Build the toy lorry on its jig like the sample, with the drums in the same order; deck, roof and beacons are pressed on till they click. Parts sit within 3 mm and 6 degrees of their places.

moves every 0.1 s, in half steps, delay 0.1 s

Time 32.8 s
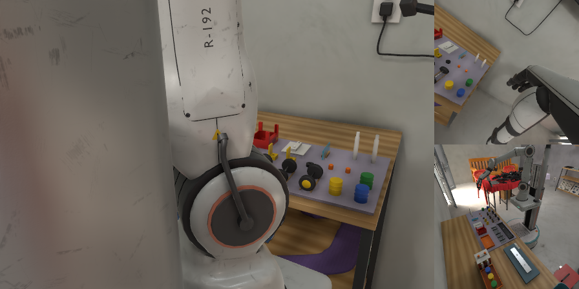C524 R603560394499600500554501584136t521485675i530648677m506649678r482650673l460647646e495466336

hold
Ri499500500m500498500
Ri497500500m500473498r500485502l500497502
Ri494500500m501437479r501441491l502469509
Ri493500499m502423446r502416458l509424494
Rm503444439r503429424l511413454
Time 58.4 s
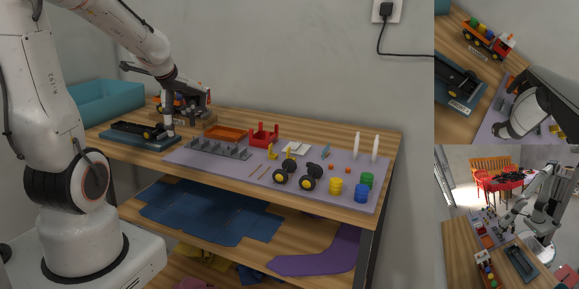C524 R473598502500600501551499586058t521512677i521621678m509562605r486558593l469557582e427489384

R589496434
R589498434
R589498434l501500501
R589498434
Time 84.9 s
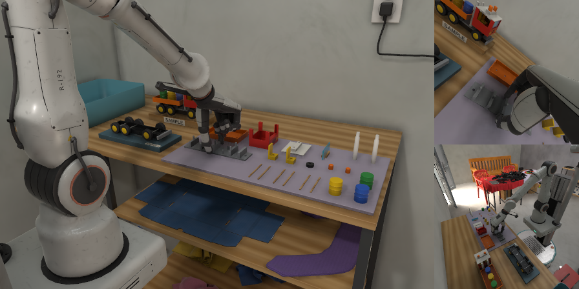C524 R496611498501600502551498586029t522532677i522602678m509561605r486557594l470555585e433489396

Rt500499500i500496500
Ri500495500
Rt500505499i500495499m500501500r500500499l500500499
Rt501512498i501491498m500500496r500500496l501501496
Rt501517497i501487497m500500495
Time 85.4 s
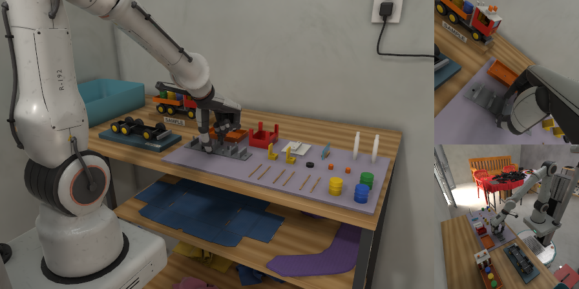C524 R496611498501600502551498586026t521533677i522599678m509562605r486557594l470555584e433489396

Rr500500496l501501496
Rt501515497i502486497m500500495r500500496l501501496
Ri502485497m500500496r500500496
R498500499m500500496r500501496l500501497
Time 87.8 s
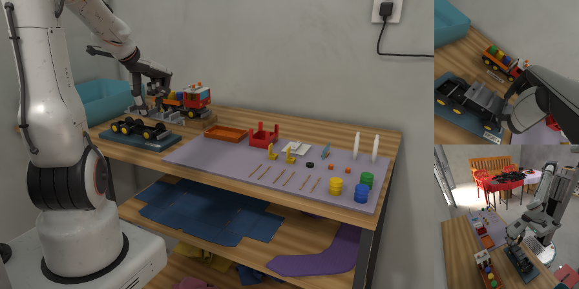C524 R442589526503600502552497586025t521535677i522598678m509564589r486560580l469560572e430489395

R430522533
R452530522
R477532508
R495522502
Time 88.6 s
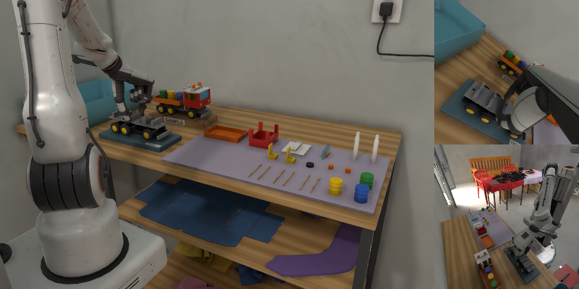C524 R428596533502600502551497586025t521535677i522598678m509564589r486560580l469560572e428490407

hold
hold
R503502499499500497500
R503504499497500496500
R503506499
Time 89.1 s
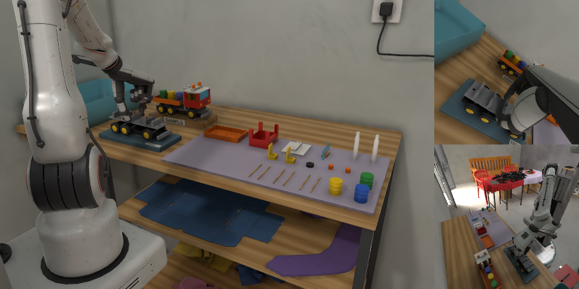C524 R428597533503600502551497586025t521535677i522598678m509564589r486560580l469560572e428490407

R502508496
R502510496
R501510498
R501510498
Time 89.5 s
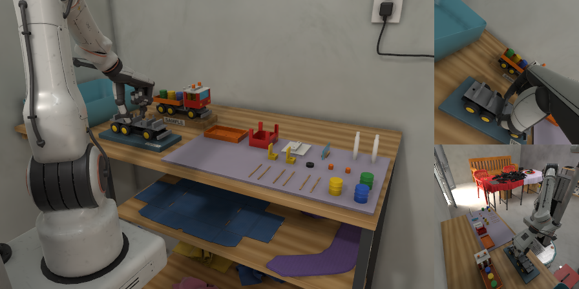C524 R428599533504600501551498586025t521535677i522598678m509564589r486560580l469560572e428491409

R501510498
R501506498
R501504498
R501504498
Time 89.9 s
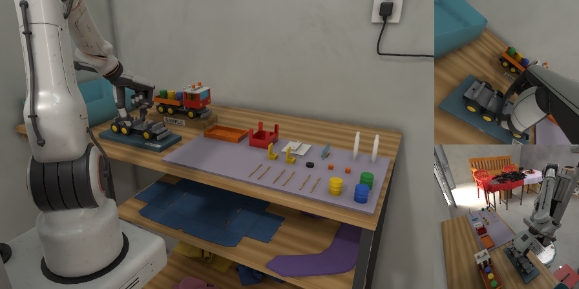C524 R428601533504600501551498586025t521535677i522598678m509564589r486560580l469560572e428491410

hold
R501502498
hold
hold
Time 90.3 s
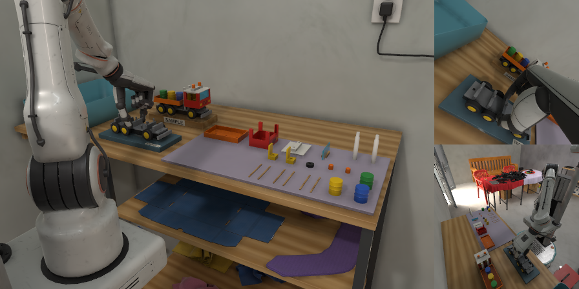C524 R428602533504600501551498586025t521535677i522598678m509564589r486560580l469560572e428491410

Rt501508499i501493499
R501500498t500499500i500499500
Ri500501500
Rt500498500i500502500
Rt500498500i500502500
R502498496t500497500i500503500
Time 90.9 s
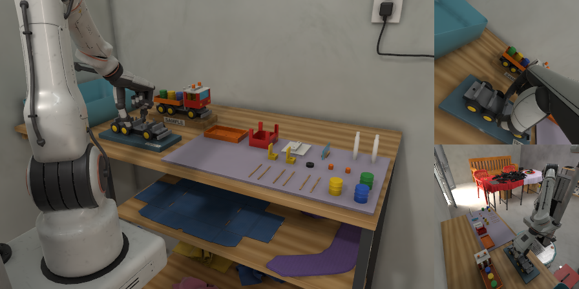C524 R428602533504600501551498586029t521532677i521601678m509564589r486560580l469560572e428491410

R510496494502502501500t500495500i500504500m500499506r500500504l501498504
R517496489502504501500t501504500i500497500m500498516r500497514l501496513
R522496484502506501500t501511500i500490500
R519498485504506502500t501513500i500488500
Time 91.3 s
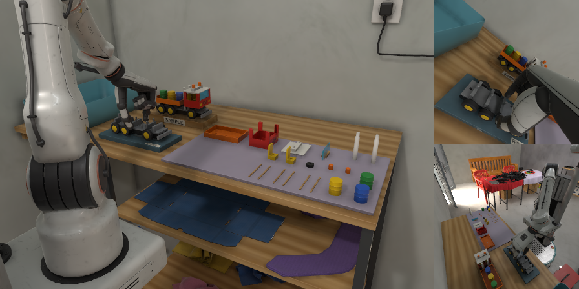C524 R431601532503600501553497585029t521532677i521601678m509561600r486558589l470556580e428491409

R512498490t500512500i500487500
Rt500502499i500496499
R501498498t500510497i501489497m500500497r500500497l501500497
Rt500502500i501496500m500500501r499500500l501500500
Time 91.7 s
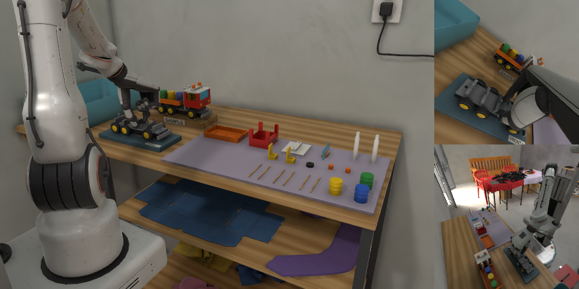C524 R433601530502600503555496584010t522543676i522589678m509562605r486557594l470556585e429490407

Rt500501501i500499501m500500501r500500501
Rt500499502i500500502
Rt500498501i500499500
Rt500506498i501491497m500500498r500500498l500500498
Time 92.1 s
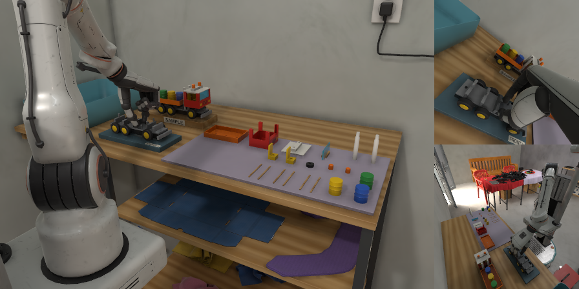C524 R433601530502600503555496584005t522548676i522585678m509562606r486557594l470555585e428490407

Rt500501500i500499500m499500500r499500500l500500499
R501502498i499502501r499500500l500500501
R501506498m500500501r500500501l500500501
R501514498t499498501
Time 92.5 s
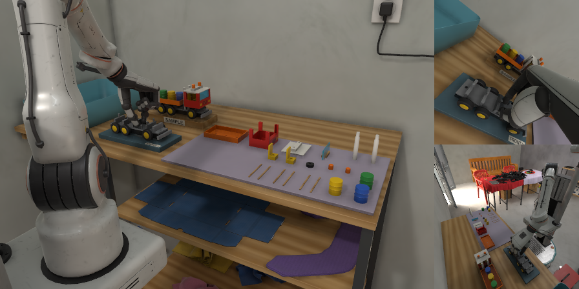C524 R433601530502600503555496584001t522550676i522583678m508562605r485557594l470555585e428490407

R501520498
R502524496
R504528497t501497502
R505532496
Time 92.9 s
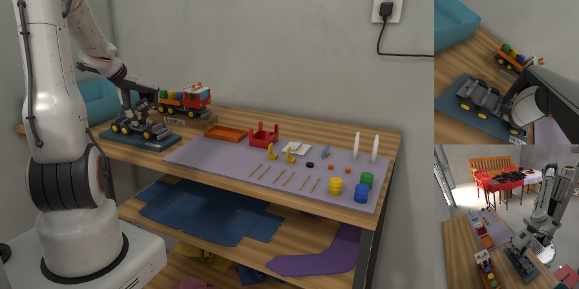C524 R432602531502600503555497584001t520551676i522584678m509562605r486557594l470555585e428490407

R505536496t502496502
R505540496
hold
Rt503494502
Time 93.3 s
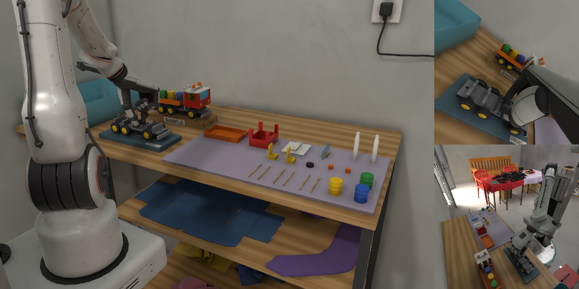C524 R432602531501600503554497584000t520551676i522584678m509562605r486557594l470555585e428490408

hold
Rt504493502
hold
R505532496t504492502
R505522496
R505514496t504491502
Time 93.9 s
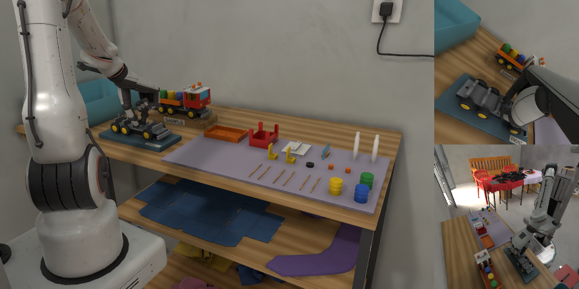C524 R432602531501600502554497584001t521551676i522584678m509562605r486557594l470555585e429490407

R502504496t504491502
R502492496
R502476496t502490502i500502500
R511460497t499492500i499508500
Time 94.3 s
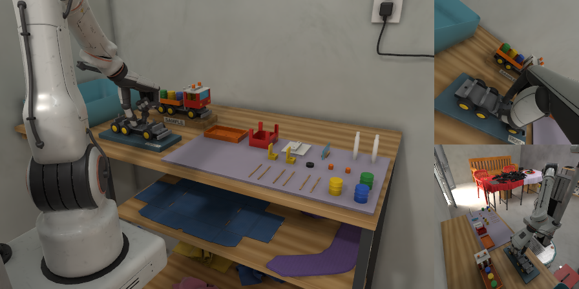C524 R433601530502600502555497584009t525543678i522584678m509562605r486557594l470555585e429491407

R526452498t497492499i499513500
R558462497t497490499i499517500
R589476495t498487499i500518500
R607494495497498501500t499484499i500518499
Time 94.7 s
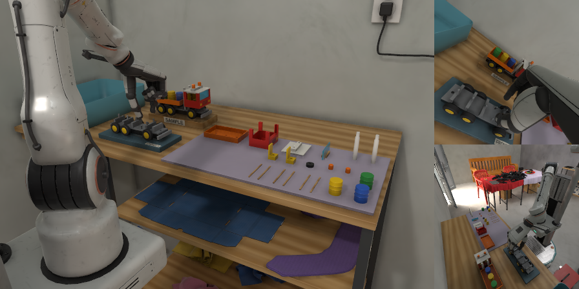C524 R441592530502600503555497584027t522532677i521599678m509562606r486557594l470555585e430490402

R609504494t500483500i500518500
R612510493500498500500t500486500i500514500
R612510493i500508500
R611510495501498498500
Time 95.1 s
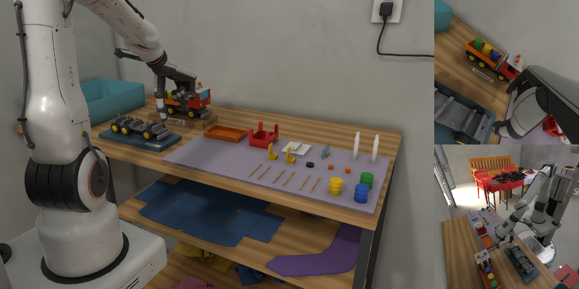C524 R465593529501600501553499585057t522513677i522620678m509562606r486557594l470555585e432490403

R611510495
R612514493500498500500
R609518494
R602528495499500497500
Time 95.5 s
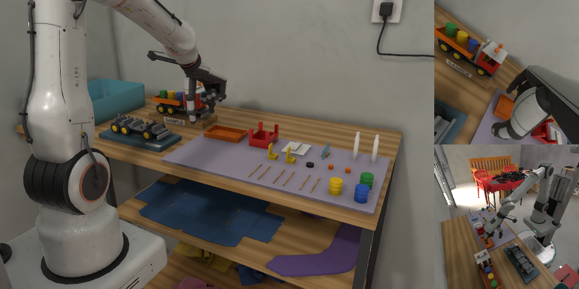C524 R489596529500600501551500586059t521511677i522622678m509562606r486557594l470555585e437491409

R589538495499500497500
R555540495
R524536497501500498500
R504522497
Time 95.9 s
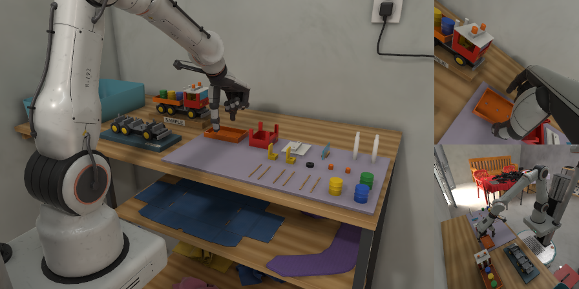C524 R505604528500600500551500586059t521511677i522622678m509562606r486557594l470555585e445494416

hold
hold
hold
R500510500
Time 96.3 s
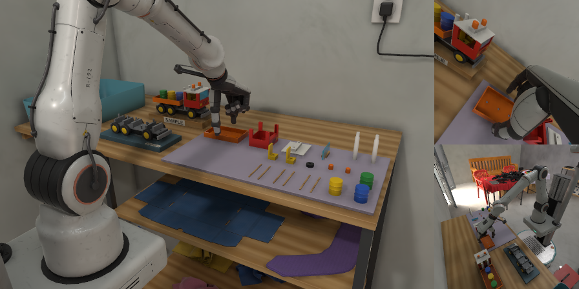C524 R505606528500600500551500586059t521511677i522622678m509562606r486557594l470555585e446494417

R500520500
R499524497
R499520497t500504500i500497500
R499512497t500506500i500494500
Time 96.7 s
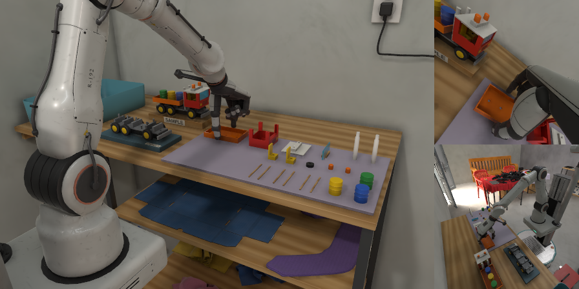C524 R505610528500600500551500586059t521511677i522622678m509562606r486557594l470555585e446495419

R499504497
R499500497t500504500i500495500
Rt500503500i500495500
Rt500499500i500499500
Rt500505500i500494500m500500498r500500499l501500499
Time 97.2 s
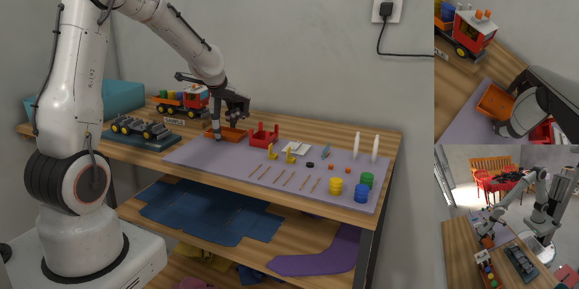C524 R505612528501600500551499586051t521516677i521615678m509562605r486557594l470555585e447495419

Rt501513499i501488499m500499495r500500496l501500496
Rt501518498i501483498
R501496498m500500495r500500496l501501496
R501486498t501519498i502481498m500500495r500500496l501501496
R496472498r500500496
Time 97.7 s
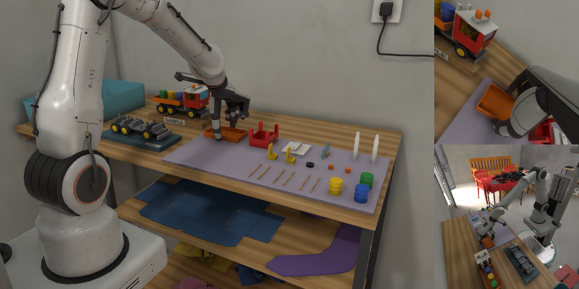C524 R505611528501600500551500586048t522518677i521614678m509561599r486557589l470556580e447495419

R487454500m500500496r500501496l500501497
R474442502m500500496r500501496l500501497
R451438503
R429440506m500500496r500501496l500501497
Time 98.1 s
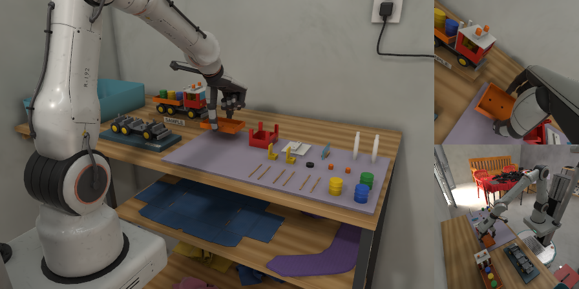C524 R501602529501600501551499586048t521518677i522614678m509561594r486558584l470557576e444493416

R412448508
R403458512m500501497r499501497l500501498
R399466512
R397472511m500502498r499502499l500501499
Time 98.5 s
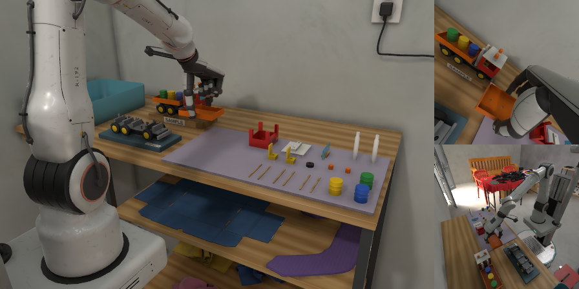C524 R482591531501600501551499586048t521518677i522614678m509562590r486558581l469559573e437491408

R397478511
R394480512
R395482510r500502499
R395482510
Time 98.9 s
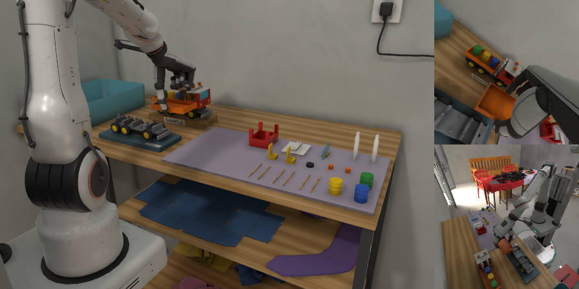C524 R459586534502600500551499586049t521518677i522614678m509564589r485560580l469559572e432490405

R394482512
R396486513
R397496511
R400504510
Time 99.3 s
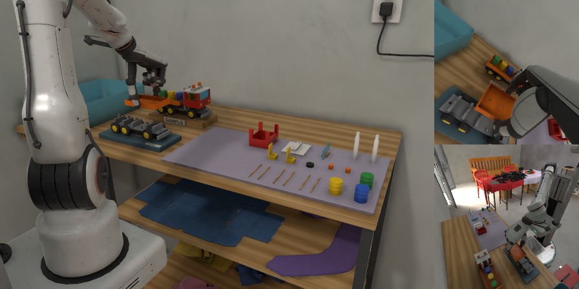C524 R436583536502600500551499586049t521518677i522614678m509564589r486561579l469560572e430490405

R419522507
R443534506
R471538503
R490532502
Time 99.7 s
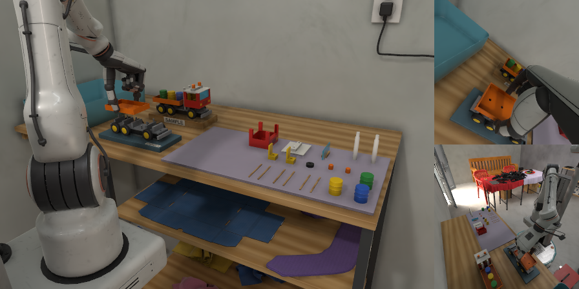C524 R420589538502600500551499586049t521518677i522613678m509564589r486561579l469559572e427491410

R499518497
hold
R502498496
hold
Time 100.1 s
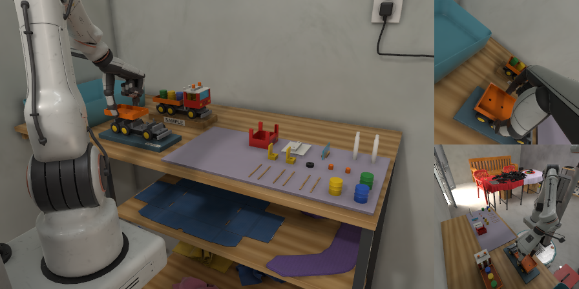C524 R420592538501600500551499586049t521518677i522614678m509564589r486561579l469559572e426492412

hold
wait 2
R503500499501500498500
R503504499
R501506498
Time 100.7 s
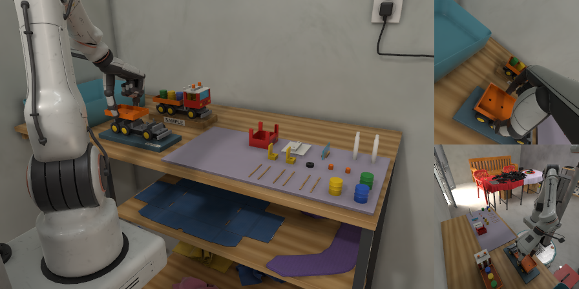C524 R420593538502600500551499586049t521518677i522614678m509564589r486561579l469559572e426492412

R501504498502500501500
R501504498
R501506498
R501508498
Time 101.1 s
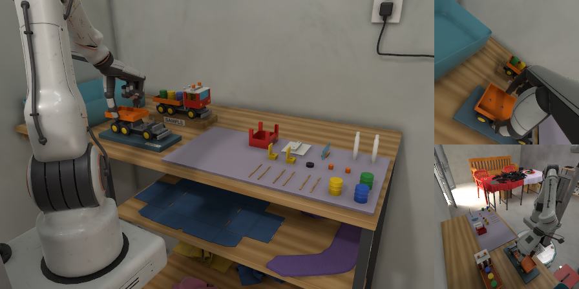C524 R420594538502600501551498586049t521518677i522613678m509564589r486561579l469559572e426492412

R501510498
R501510498
R501508498
hold
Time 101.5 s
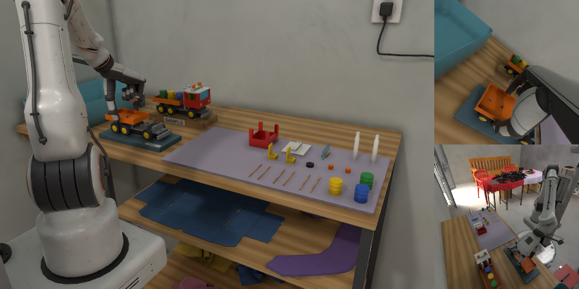C524 R420597538502600501551498586049t521518677i522613678m509564589r486561579l469559572e426492413

hold
R501500498
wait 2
R501498498t501510499i500491499
Rt500499500i500499500
Ri500501500
Rt500499500i500502500
R501496498t500499500i500502500
R501494498t500498500i500502500
R502484496t500494500i500505500m500499506r500498505l501497503
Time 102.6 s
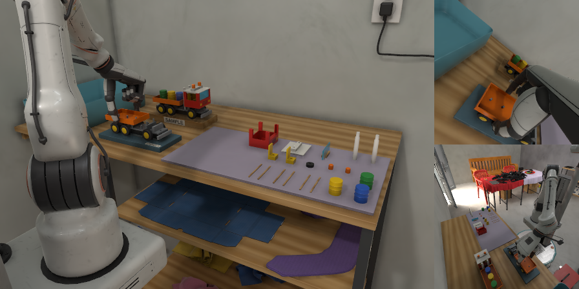C524 R420597538502600501551498586053t521516677i522616678m509564589r486561579l469559572e426492413

R505474494t500504500i500497500m500498517r500496514l501496512
R523464483t500511500i500490500
R544462469i500488500
R566470451t500511500i500488500
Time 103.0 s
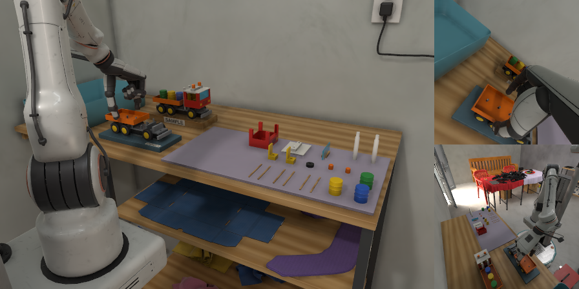C524 R422592537502600501551498586049t522518677i522614678m509561603r486557591l469555582e427491410

R581484441t500510500i500488500r500500501
R588496436t500509500i500490500
R588502436t500508500i500495500
R588504436t500504500i500497500
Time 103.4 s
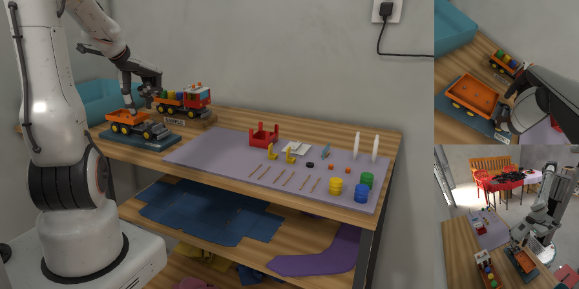C524 R438588525501600502551498586028t521531677i522599678m509562605r486557594l469555584e430489396

R588504436i500497499
R591504435t501508498i501490498m500500497r500500497l501500498
R590504437t500503499i500498499m499500500r500500499l501500500
R592504433t500508498i500494499m500500497r500500497l501500498
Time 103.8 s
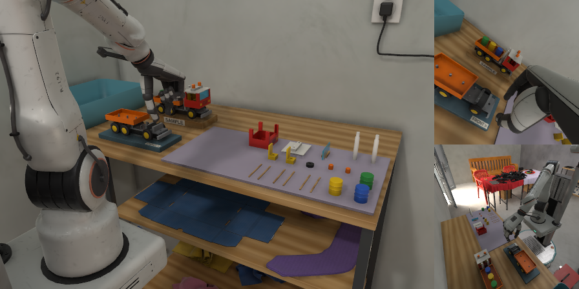C524 R457589512501600502551498586020t522536677i522594677m509562605r486557593l470555584e429489384

R588504436t499497501i498505501m500500502r500500502l500500502
R588504436499500497500i499504501
R588504436l500500502
R591506435499502497500
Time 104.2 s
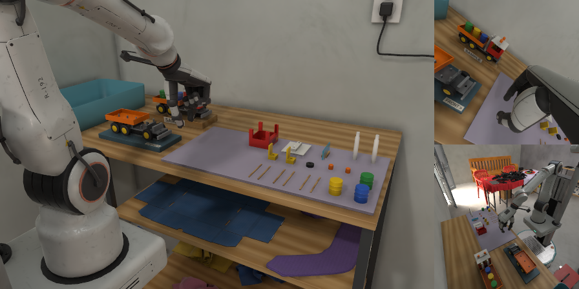C524 R477590498500600502551498586018t521539676i522595677m509561605r486557593l470555584e424490377

R590506437
R589506434
R588504436
R588506436
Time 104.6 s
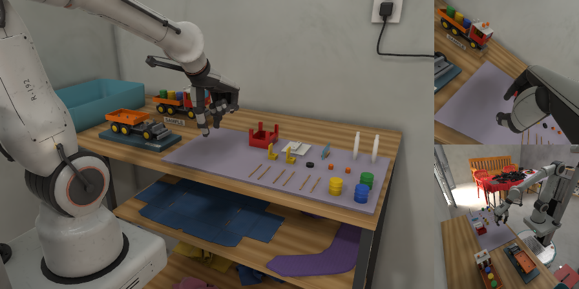C524 R496592484501600503551497586020t521537677i522596678m509562606r486557594l470555585e419491379

R588506436
R590506437
R587506437
R587506437
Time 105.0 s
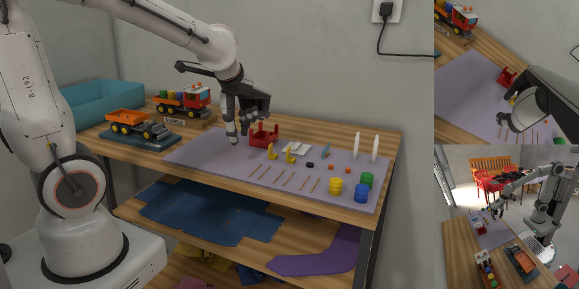C524 R516593470501600503551497586020t521537677i522596678m509562606r486557594l470555585e422490386

R591506435
R587506437
R585506436
R588506436501500498500
